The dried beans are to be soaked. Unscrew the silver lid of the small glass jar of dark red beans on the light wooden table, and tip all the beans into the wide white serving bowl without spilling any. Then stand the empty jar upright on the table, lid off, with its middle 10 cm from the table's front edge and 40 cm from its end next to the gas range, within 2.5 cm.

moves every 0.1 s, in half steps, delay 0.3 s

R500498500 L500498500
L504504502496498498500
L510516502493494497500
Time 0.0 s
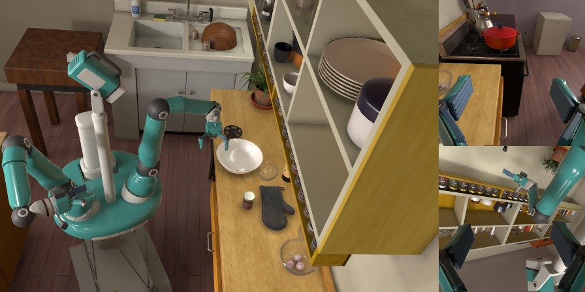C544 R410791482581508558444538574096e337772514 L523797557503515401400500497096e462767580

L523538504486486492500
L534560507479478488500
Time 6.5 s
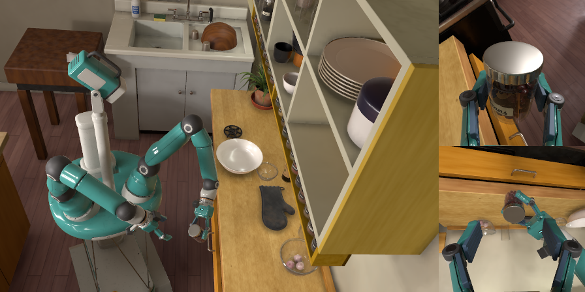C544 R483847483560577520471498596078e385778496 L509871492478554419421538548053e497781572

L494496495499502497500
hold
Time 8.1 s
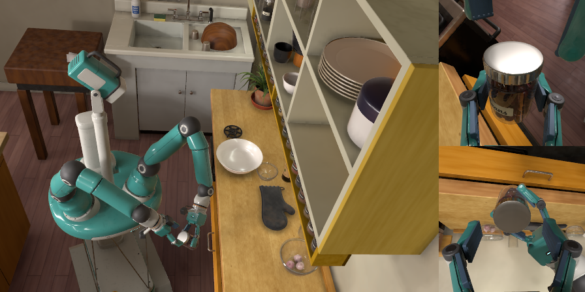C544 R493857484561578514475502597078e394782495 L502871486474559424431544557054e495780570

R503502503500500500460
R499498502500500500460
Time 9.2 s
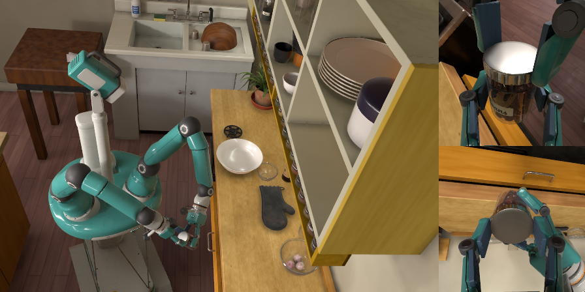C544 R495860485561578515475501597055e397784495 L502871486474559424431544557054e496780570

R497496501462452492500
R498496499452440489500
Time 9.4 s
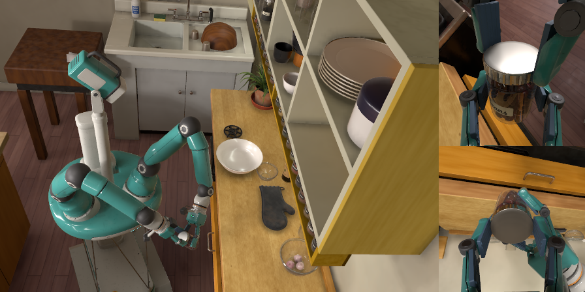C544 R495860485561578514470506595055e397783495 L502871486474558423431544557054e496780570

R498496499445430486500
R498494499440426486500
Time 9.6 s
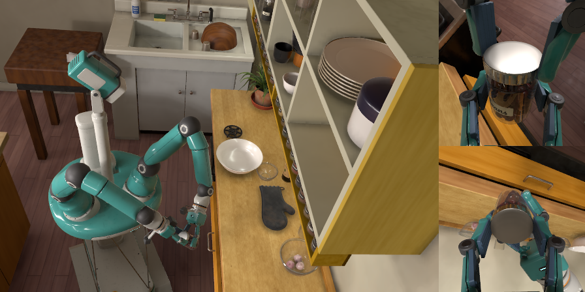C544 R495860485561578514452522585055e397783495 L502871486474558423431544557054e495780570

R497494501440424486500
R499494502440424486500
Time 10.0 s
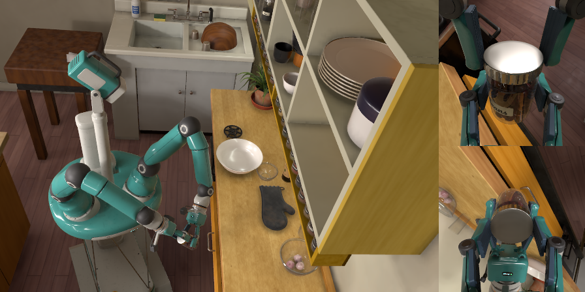C544 R495860485561578514424552539055e397783495 L502871486474559423431544557054e495780570

R498496499440424486500
R497494501440424486500
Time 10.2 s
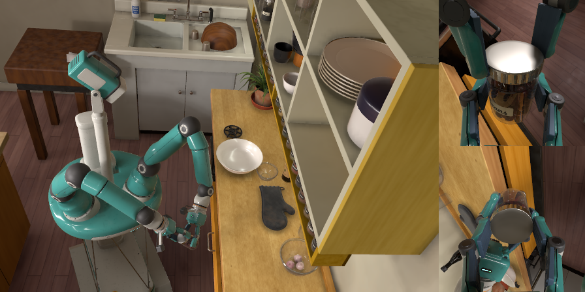C544 R495860485561578514422562494055e397783495 L502871486474559423431544557054e495780570

R497494501440426486500
R497494501440426486500
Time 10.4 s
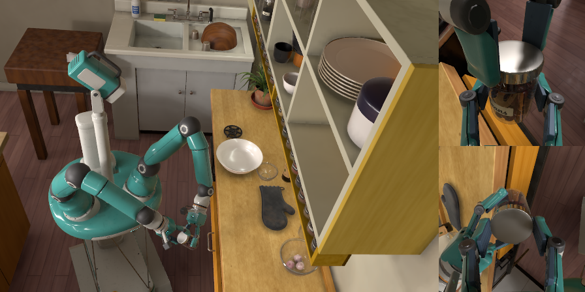C544 R495860485561578514429562467055e397783495 L502871486474559423431544557054e496780570

R498496499442424487500
R498496499442424487500
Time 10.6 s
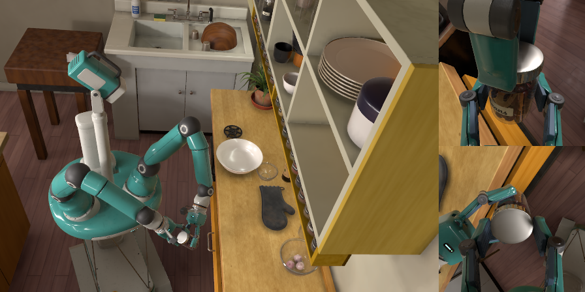C544 R495860485561578514451551429055e397783495 L502871486474559423431544557054e495780570

R498496499440426486500
R497494501440426486500
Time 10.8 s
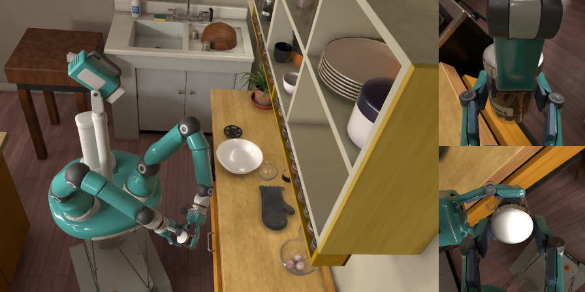C544 R495860485561578515477535409055e397783495 L502871486474559424431544557054e495780570

R496492500442426487500
R496492500449434488500
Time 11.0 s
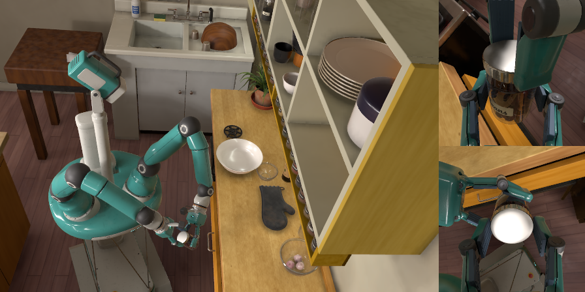C544 R495860485561578515499519402055e397783495 L502871486474559424431544557054e495780570

R496494500458446490500
R497494501468460492500
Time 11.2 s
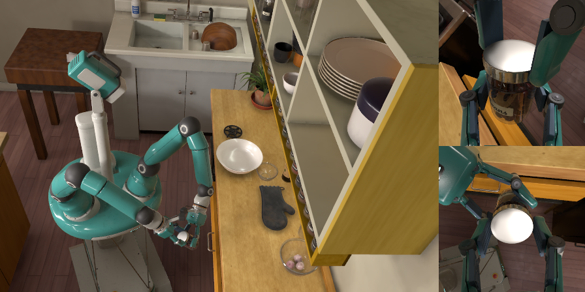C544 R495860485561578514527496404055e397783495 L502871486474559423431544557054e495780570

R497492501478472495500
R497494501488486497500
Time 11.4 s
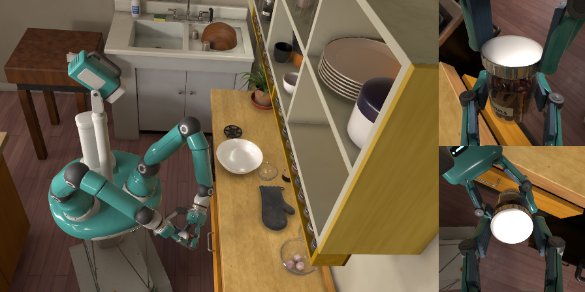C544 R494859485561578515552475418055e396783495 L502871486474559424431544557054e496780570

hold
hold
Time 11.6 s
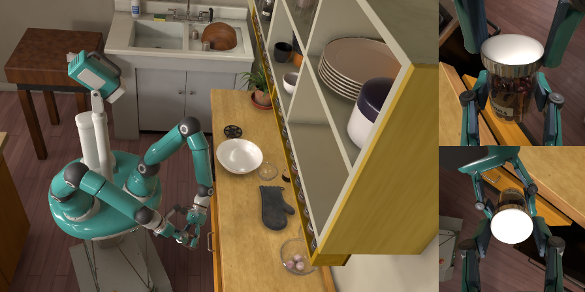C544 R494858485561578515558468425055e396783495 L502871486474559424431544557054e496780570

R499498502
R497496501
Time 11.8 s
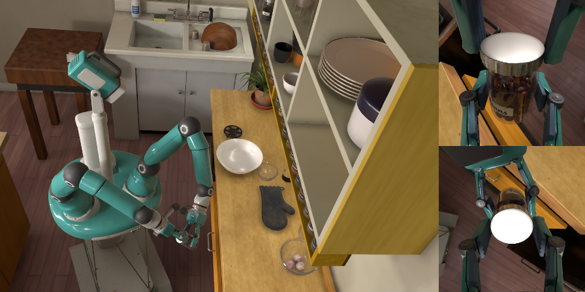C544 R494858485562577514561465429055e395782495 L502871486474559424431544557054e496780570

R494490499 L504500502
R486482498 L508504506
R477470496 L518506519497496501500
R471462496 L526504534495492502500
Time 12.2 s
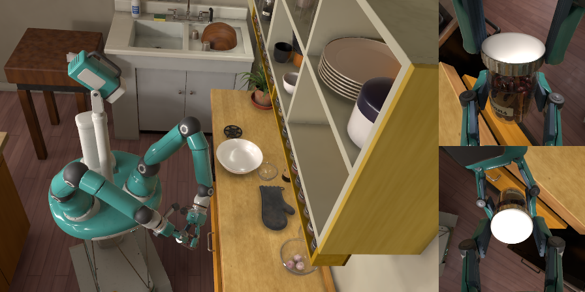C544 R494858485562577514561465429055e395782495 L502871486474559424431544557054e496780570

R473466496 L537494559493488501500
R481476498 L548486579490484502500
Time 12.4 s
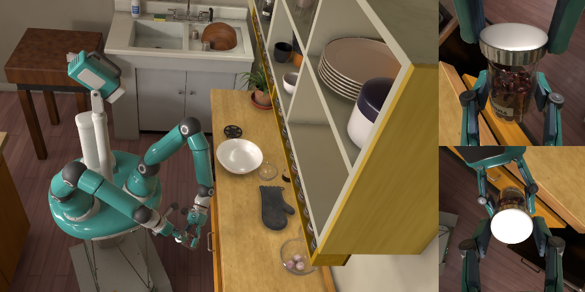C544 R492856484562577514561465429055e394781495 L503872486474559424431544557054e496781570

R491486500 L555478596488480503500
L556474605488476503500
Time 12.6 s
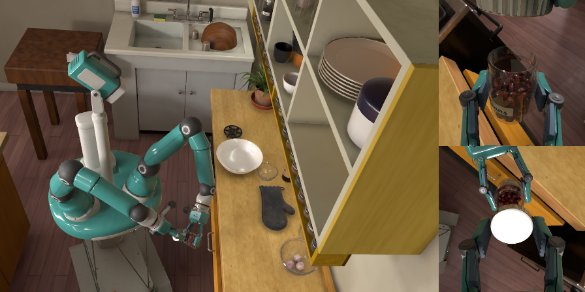C544 R489851483562577514561465429055e388779496 L507872492476556421428545553054e497781574

R500498500 L557474607487476500500
L557474607487478499500
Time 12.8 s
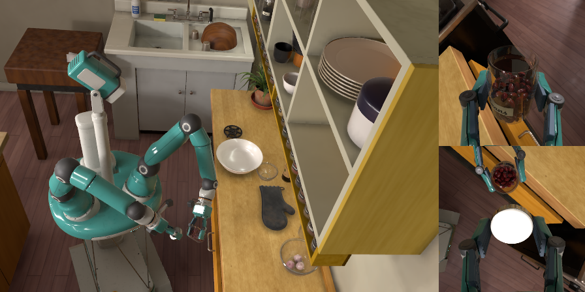C544 R487850483562577514561465429055e388778496 L511871499480554418425546548054e496780577

L560476609488478497500
L559478611488480497500
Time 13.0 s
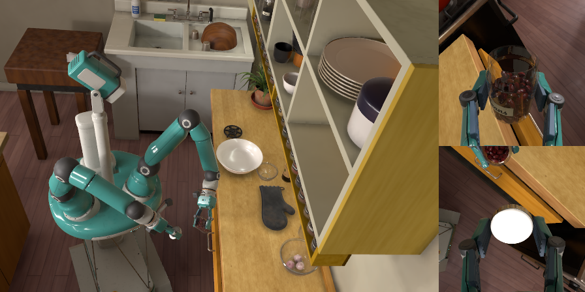C544 R487849483562577514561465429055e387778496 L519868513489548413420547536054e492778585

L558480610489480495500
L558480610492480494500
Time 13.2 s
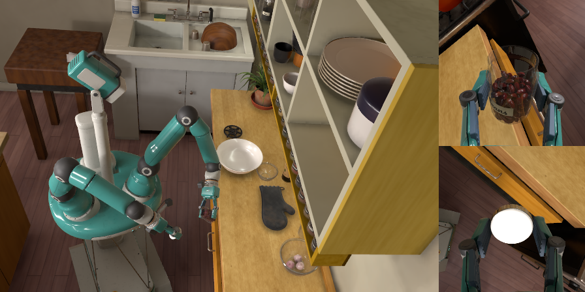C544 R487849483562577514561465429055e387778496 L524866522495545411418549529053e491778587

L559482611492482494500
L559484611493482492500
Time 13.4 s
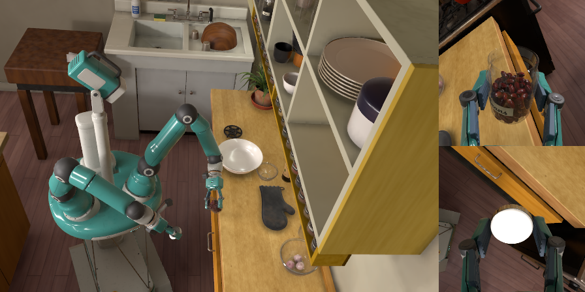C544 R487850483562577514561465429055e387778496 L531864534503541409417551520053e491779590

L561486611493482490500
L561488611495484491500
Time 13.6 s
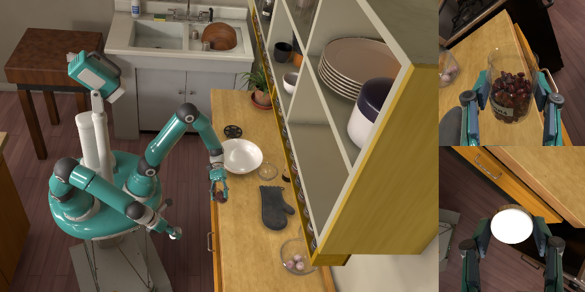C544 R487850483562577514561465429055e387778496 L537862547511538408417554512053e492780593

L559490612495484491500
L559490612496484489500
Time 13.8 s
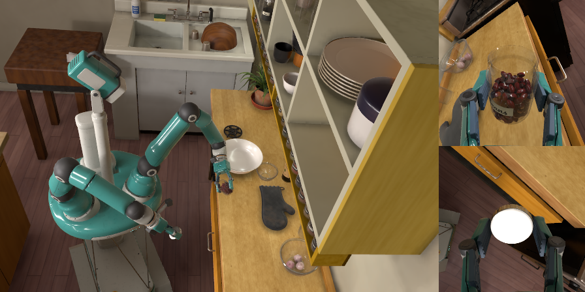C544 R487850483562577514561465429055e387778496 L543860559518534408418557505053e494782596

L560492613498486490500
L560494613500486491500
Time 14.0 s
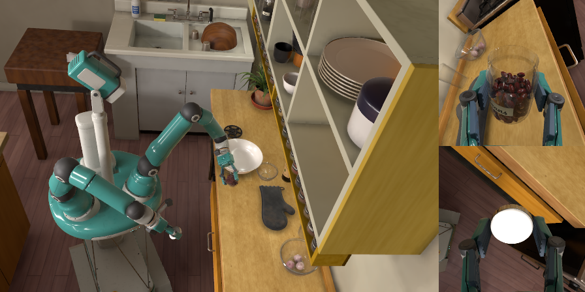C544 R487850483562577514561465429055e387778496 L550859572525532409420559499053e496785601

L561496611502486490500
L561498611504488491500
